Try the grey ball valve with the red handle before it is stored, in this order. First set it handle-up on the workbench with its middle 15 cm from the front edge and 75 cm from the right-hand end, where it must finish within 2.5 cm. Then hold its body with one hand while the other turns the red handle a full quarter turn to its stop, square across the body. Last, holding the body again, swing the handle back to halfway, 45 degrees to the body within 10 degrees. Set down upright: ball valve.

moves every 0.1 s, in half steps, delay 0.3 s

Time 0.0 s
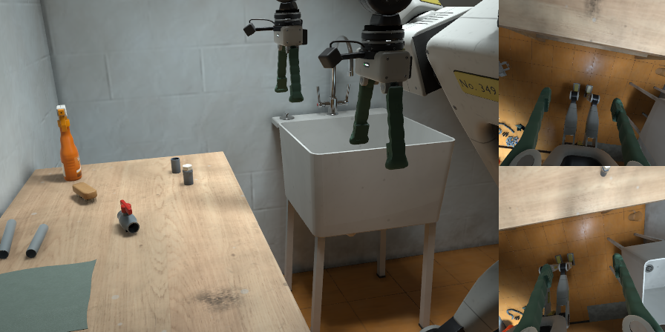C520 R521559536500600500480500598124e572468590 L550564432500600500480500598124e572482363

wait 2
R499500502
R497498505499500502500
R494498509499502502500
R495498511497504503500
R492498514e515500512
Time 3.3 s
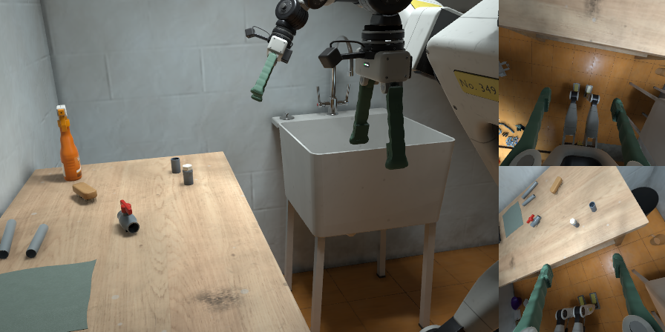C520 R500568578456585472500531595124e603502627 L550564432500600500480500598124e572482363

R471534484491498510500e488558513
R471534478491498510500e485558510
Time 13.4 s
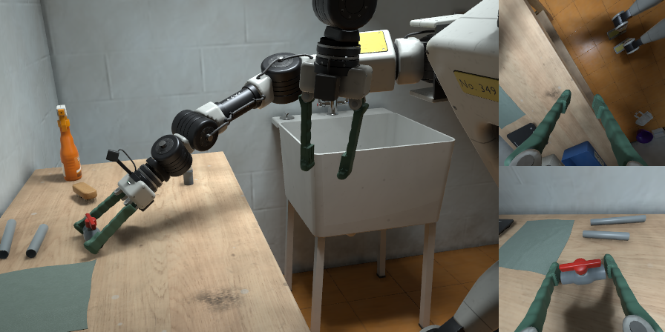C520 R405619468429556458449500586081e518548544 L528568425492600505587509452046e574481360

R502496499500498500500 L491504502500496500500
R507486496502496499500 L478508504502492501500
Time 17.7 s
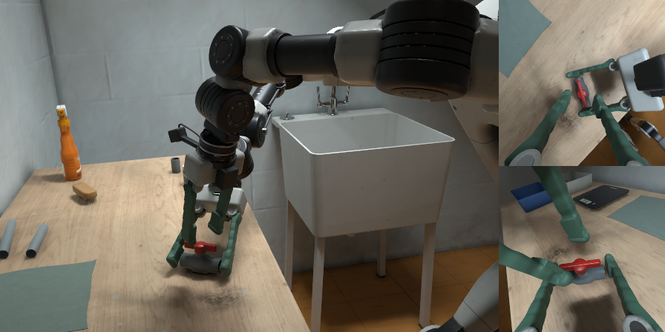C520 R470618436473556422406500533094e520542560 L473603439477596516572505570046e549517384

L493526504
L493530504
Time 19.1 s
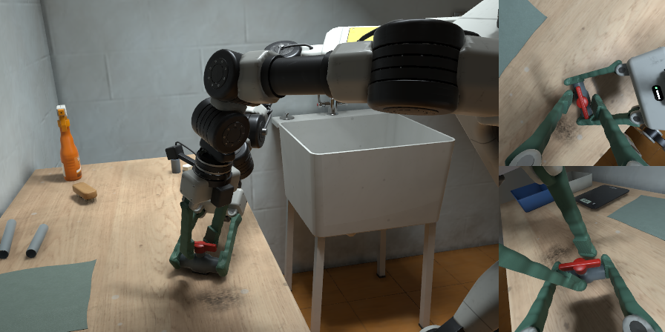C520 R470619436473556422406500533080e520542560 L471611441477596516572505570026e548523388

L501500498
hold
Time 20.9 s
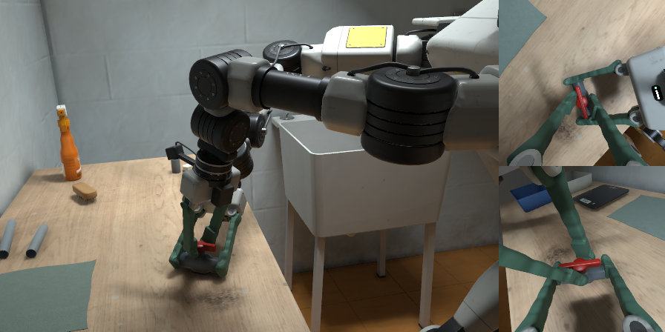C520 R470619436473557422406500533080e520542559 L471611441477596516572505570022e547537388

L498498499495528505500e502484494
L498498499492534506500e502476494
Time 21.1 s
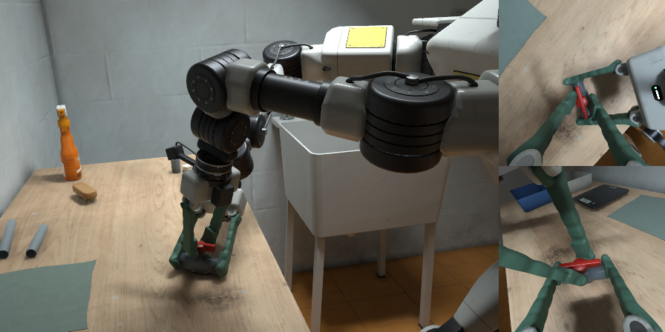C520 R470619436472556422406500533080e520542559 L471611441477596515573507568023e547539389

L500500500492538506500e499474496
L500500500495540505500
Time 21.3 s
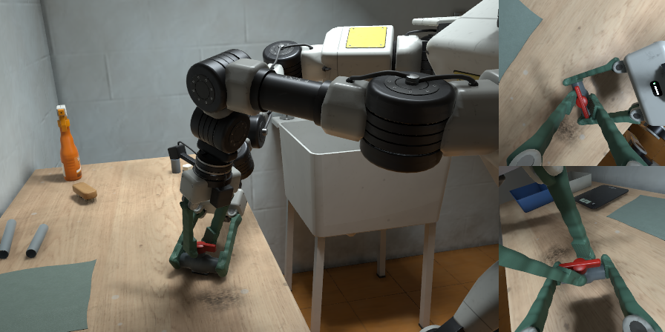C520 R470619436472556422406500534080e520542560 L471611441478596516579508561024e547538388

L500500500494540507500e500476492
L498500499494540507500
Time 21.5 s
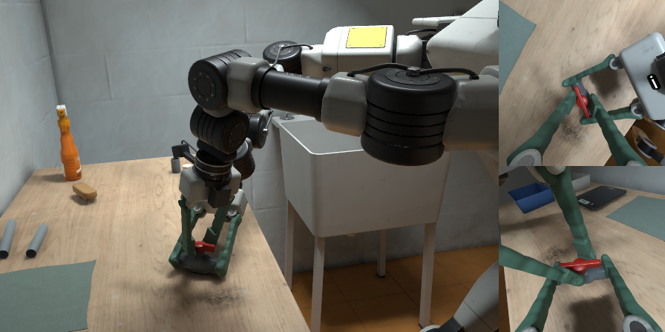C520 R470619436471556422406499535080e520542560 L471611441478596516585511552024e547535388

L500500500494540507500e504474493
L500500500494540507500
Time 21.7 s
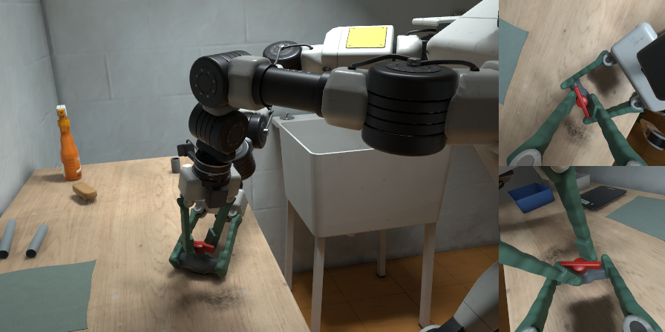C520 R470619436471556422406499535080e520542560 L471611441479596517590512543024e547534388

L500500500494540509500
L498500499494540509500
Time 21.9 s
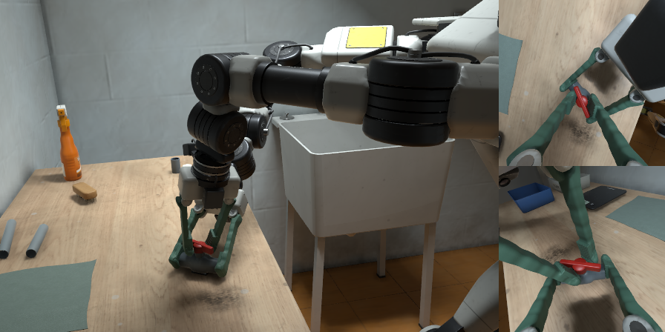C520 R470619436471556423406499535080e520542559 L471611441480596518595514527025e547530388

L498500499494540507500
L498500499496540507500
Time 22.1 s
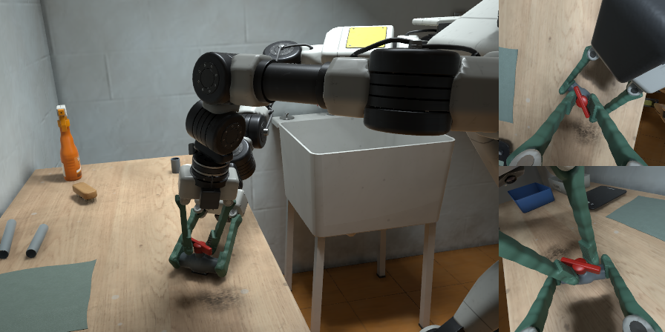C520 R470619436471556423406499535080e520542559 L471611441481596519597516517025e547529388

L500500500496540507500
L500500500496540507500
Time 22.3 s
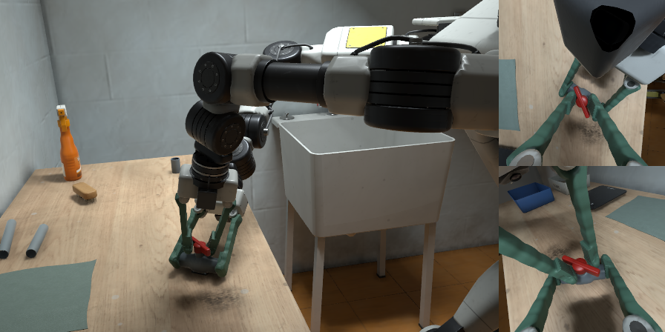C520 R470619436471556423406499535080e520542559 L471611441481596519598519500025e547528388

L500498500494540507500
L498500499494540507500
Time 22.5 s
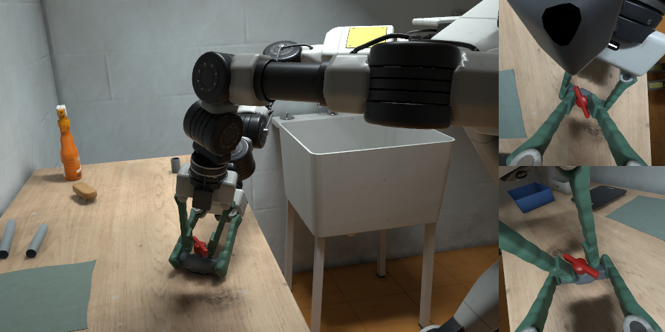C520 R470619436471556423406499535080e520542559 L471611441482596520597520490025e547528388

L498500499496538507500
L498500499495538509500e501484496
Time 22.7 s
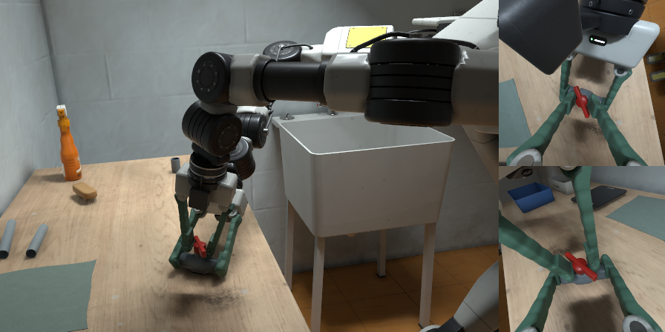C520 R470619436471556423406499535080e520542560 L471611441483596522594522474025e547527389

R502500499500496500500 L498498499494540509500
L500498500494540507500
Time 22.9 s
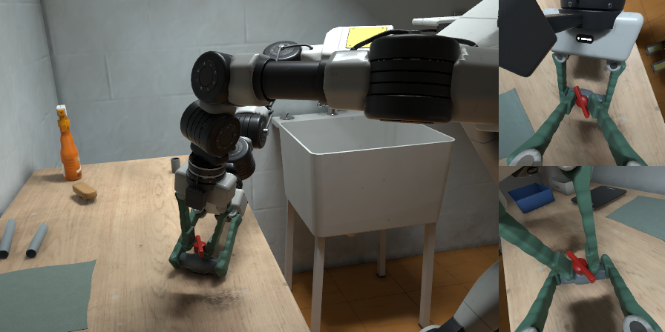C520 R470619436471556422406500535080e520542560 L471611441484596522590523464025e547526389

R504500501 L500500500494540507500
R504500501 L500500500494540509500
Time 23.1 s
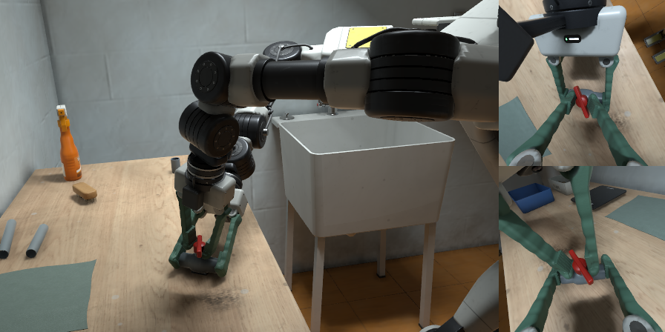C520 R470619436471556422406500535080e520543560 L471611441484596523583526450025e548524389

L500500500494540509500
L499500498494538509500e500500508
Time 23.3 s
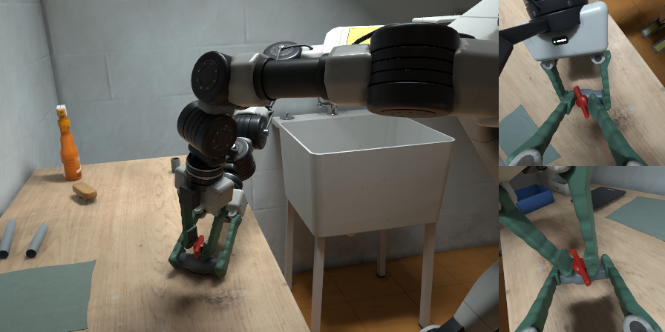C520 R470619436470555422407500536080e520543560 L471611441486596524577526441025e548524390

L498500499495538509500
L498500499496534507500e498504508
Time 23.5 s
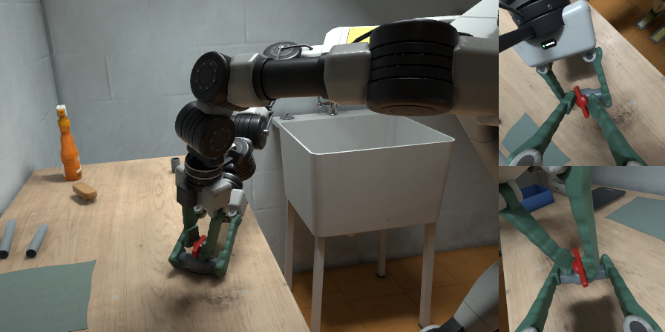C520 R470619436470555422407500536080e520543560 L471611441487596525567527431025e548523390

L501498498496530507500
L500500500495522505500
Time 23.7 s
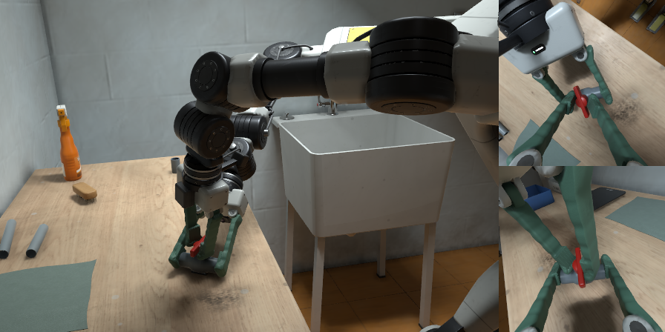C520 R470618436470555422407500536080e520543560 L471611441487596525557528423025e548523391

hold
L500498500497510503500
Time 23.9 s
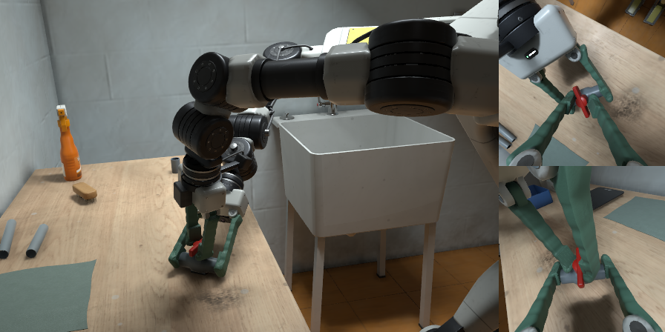C520 R469619436468555423407499537080e520543560 L471611441488596526547528416028e547524391

L501498498499510504504
hold
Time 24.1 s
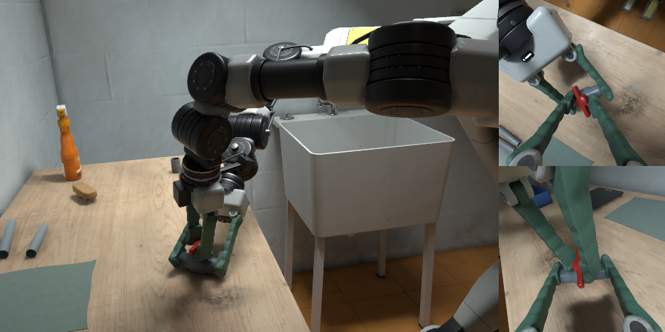C520 R469618436468555423407499538080e520543560 L471611441489596525544528414028e547524392

hold
L500498500499494498500
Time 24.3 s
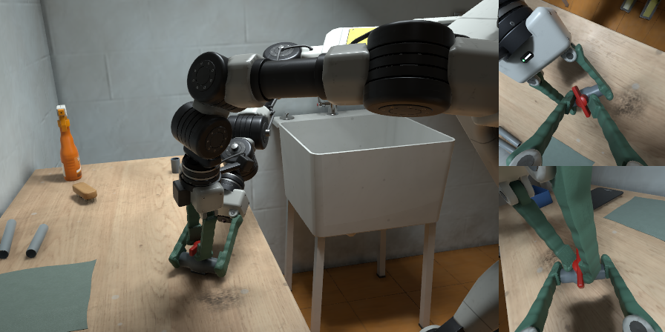C520 R470618436468555423407499538080e520543560 L471611441488596525544528414028e547524391

L500498500502468492500
L500498500506448487500
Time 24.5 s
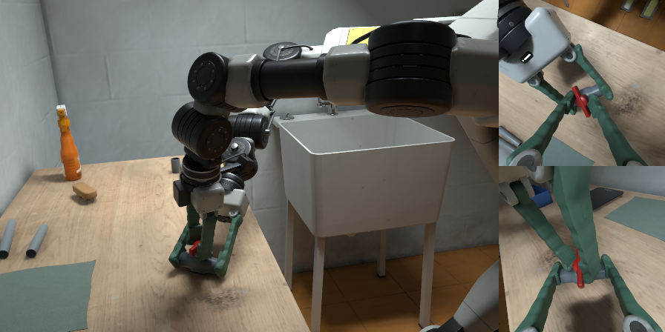C520 R470618436468555423407499538080e520543560 L471611441488596526543528414028e547524391

L500498500509434484506
L499498502510426480500
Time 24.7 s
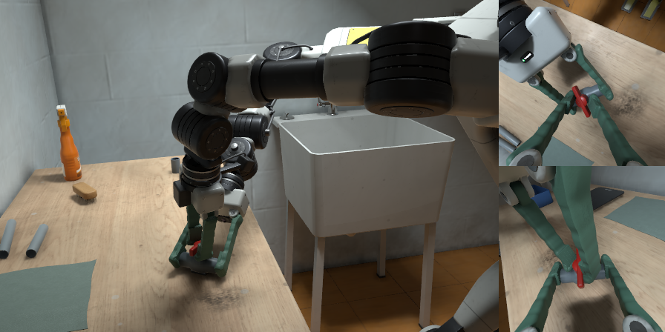C520 R470618436469555422407500536080e520543560 L471611441489596525546528416028e547524392

L499498502510426480500
L499498504510426480500e500506508
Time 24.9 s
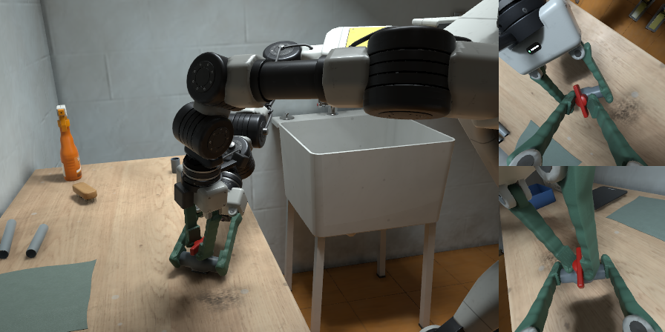C520 R470618436472556422406500533080e520542560 L471611440488596525568526431024e547527391

Re499496496 L499498504509424482500
L501496504509434484500e500498500
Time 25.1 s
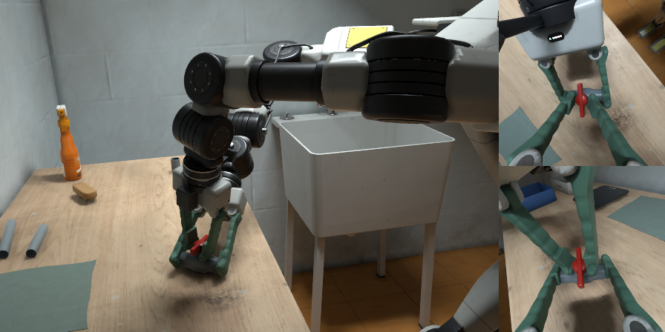C520 R470618436473556422406500533080e520542560 L471611440488596525586522454024e547528393

L499496502507450488500
L499500502505464491500e502496499
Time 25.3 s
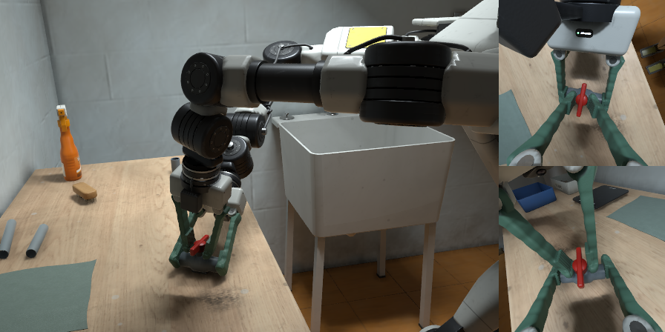C520 R470619436473556422406500533080e520542560 L471612440489596524597517480023e547529393

L498498501503474495500
L498498501503474497500
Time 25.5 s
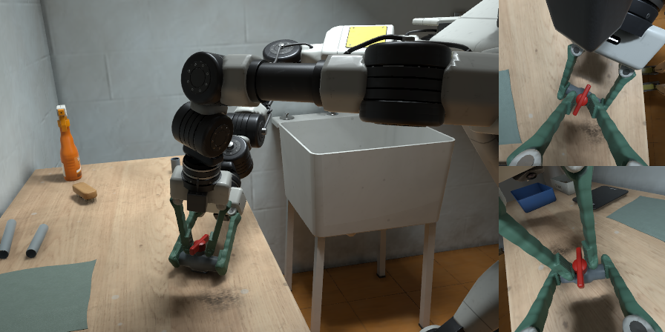C520 R470618436473556422406500533080e520542560 L471611440488596524599511503023e547529393

L498498501502468499500
L498500501502464499500
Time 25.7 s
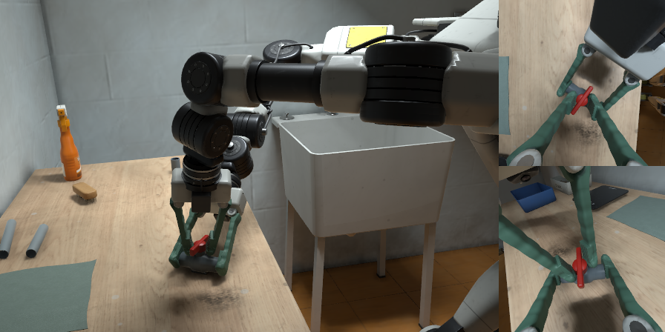C520 R470619436473556422406500533080e520542560 L471611440488596524599508514023e547528393

L498500499505462497500
L498498499505462495500
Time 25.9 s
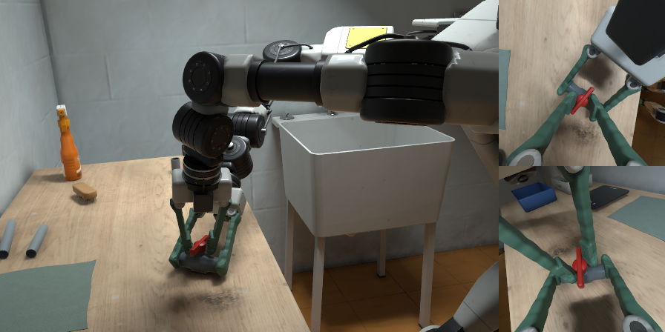C520 R470618436474556422405500532080e520542560 L471611441487596524597507523024e547528391

L496498501505460495500
L498498501505460495500e502496492
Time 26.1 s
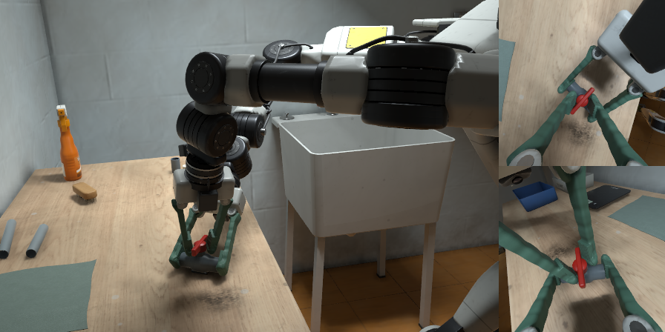C520 R470619436474556422405500531080e520542559 L471611441485596522594507535024e547529389

L498498501505462497500e501488490
L498498501507462498500e501490488
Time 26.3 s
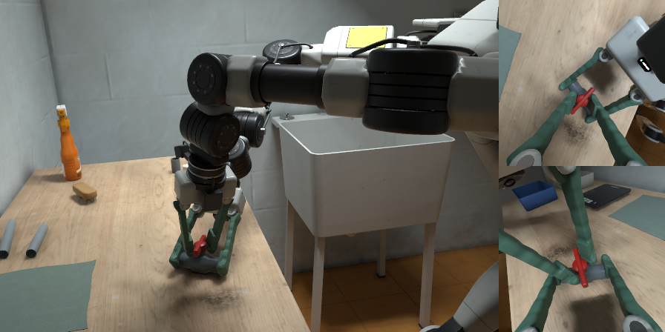C520 R470619436474557422405500531080e520541559 L471611440484596522590505543024e547530389

L498500501507460496500
L496498499507460496500
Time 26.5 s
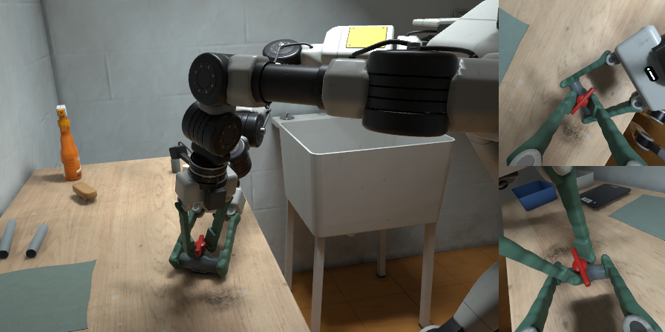C520 R470619436474557422405500531080e520541559 L471611440483596520584504555024e547529389

L498502501505462497500
L496498501504466499500e499496496
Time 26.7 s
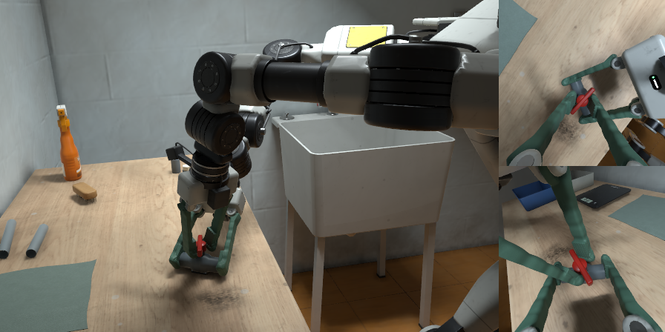C520 R470619436474557422405500531080e520541559 L471611441481596519576503565025e547528388

L498498501504470499500
L498498501504478499500e499494498
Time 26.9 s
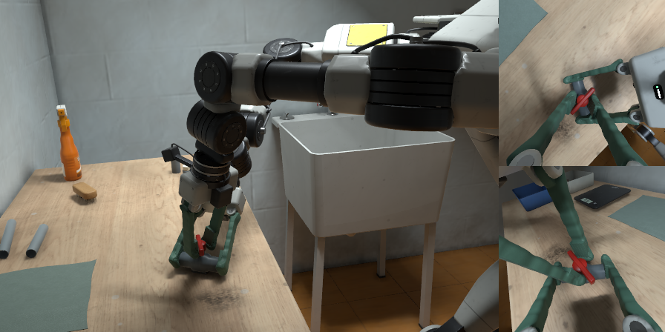C520 R470618436474557422405500531080e520541559 L471611440480596518567500574025e547529388

hold
hold
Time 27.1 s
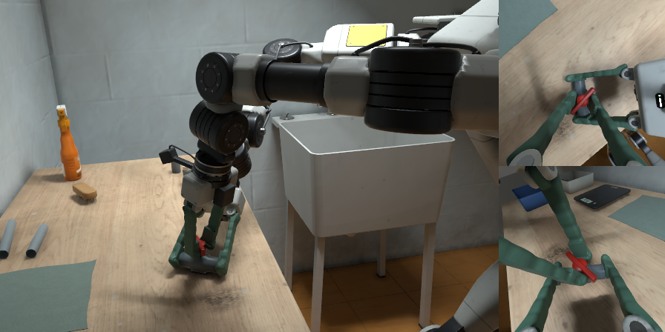C520 R470619436474557422405500531080e520541559 L471612440478596516556499583025e547528387

hold
L498498499502496501523
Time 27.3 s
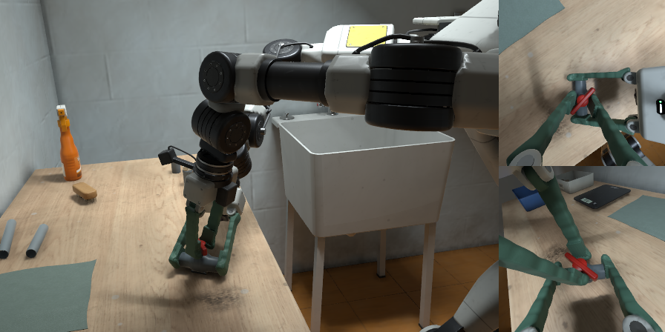C520 R470618436474556422405500531080e520541559 L471611440478596516552498585025e547528387

hold
hold
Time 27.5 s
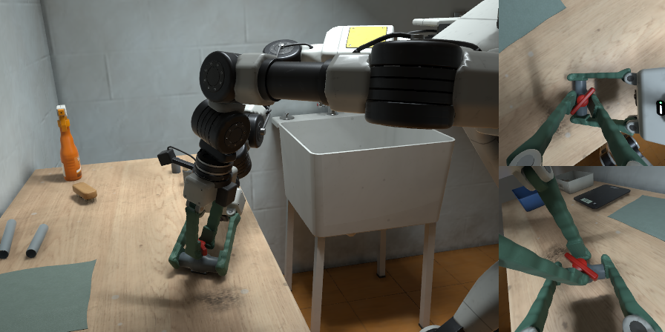C520 R470618436474556422405500531080e520541559 L471611440478596516552498585025e547528387

hold
hold
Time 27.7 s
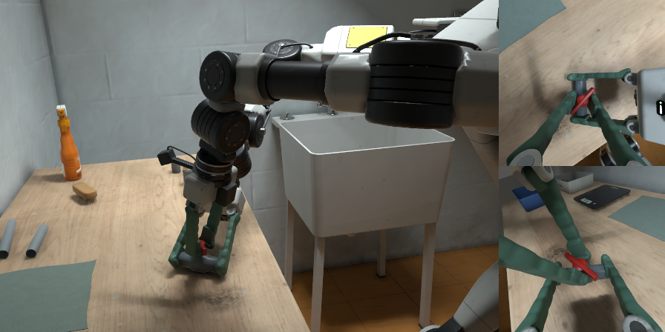C520 R470618436474556422405500532080e520541559 L471611440478596516552498585025e547527387

hold
R498500499500500500525
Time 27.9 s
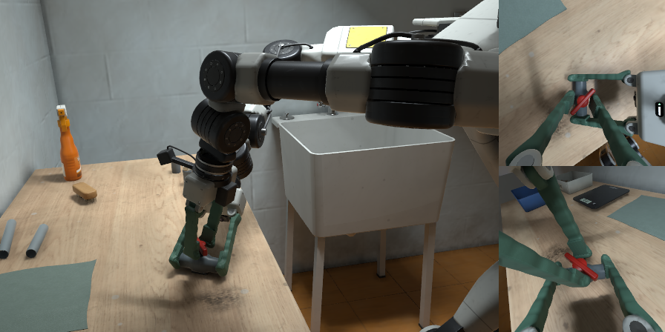C520 R470619436472556422406500533080e520542559 L471611440477596516551498586044e547527387

L502494499
L505482497
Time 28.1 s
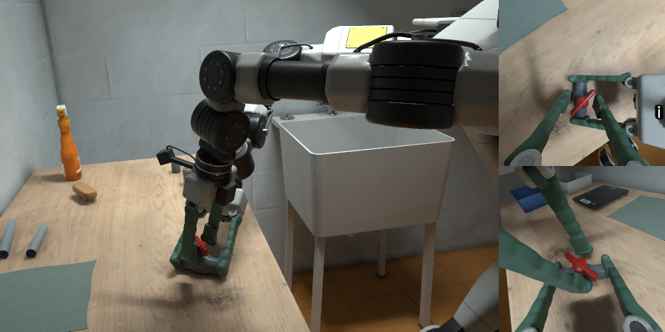C520 R470619436472556422406500533080e520542559 L471611440477596516551497586048e547528387

L511460490e509462484
L521438483e515440473
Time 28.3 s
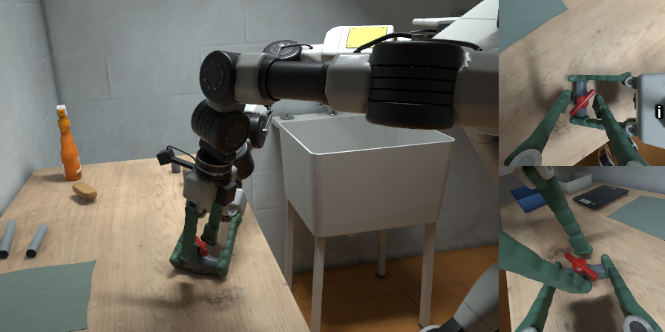C520 R470619436472556422406500533080e520542559 L471611440477596516551497586048e547528387

R502494507 L532422473e521428460
R508488517 L542422468e527432447
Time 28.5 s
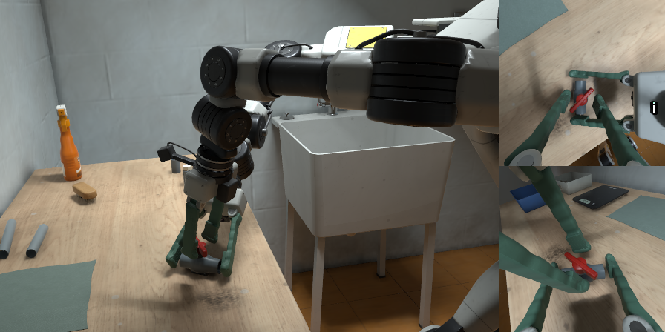C520 R470619436472556422406500533103e520542559 L472608440477596516550497586048e548527386

R512474532 L547426463e531432446
R516458548 L547434463501500498500e532440449
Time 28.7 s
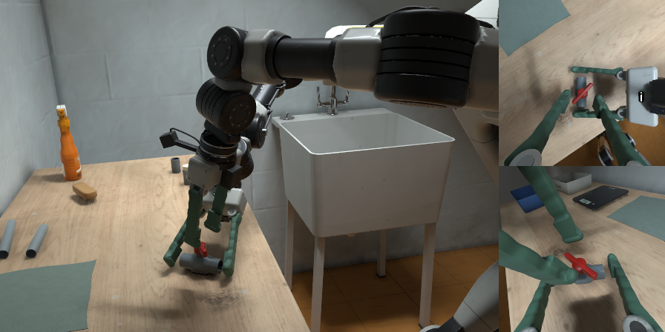C520 R470618436472556422406500533105e520542560 L475598437477596516550498586048e550516380

R523450562 L540452467e526462457
R525442569 L527470478e518478472
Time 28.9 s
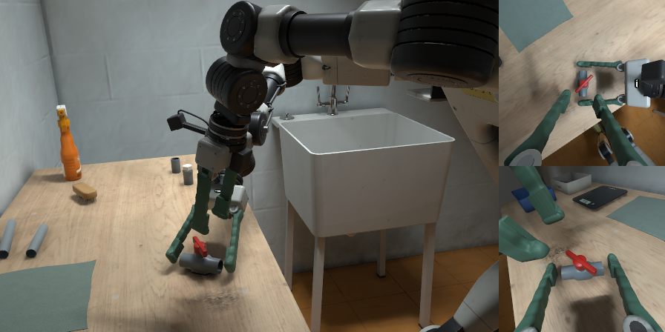C520 R471616439472556422406500534105e521539564 L480590433477596516550498586048e554508374

R524440566 L514486487
R521442561
